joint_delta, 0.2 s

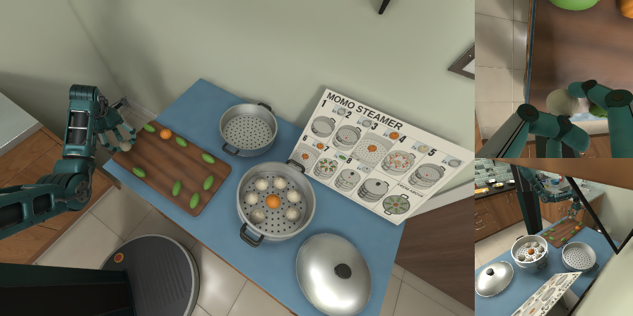R joints -66 26 82 14 -86 147, 258 416 54, 4 -24 -97, 17 -96 24, 42, tips 0 29 106, 25 15 152, -26 15 152. Torso joints 706. Base. Camera 437 -174 739, 23 44 -87, 90 -44 1

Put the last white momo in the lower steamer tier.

R500510532499458511485t500500500i493496497m507495497 B500500500
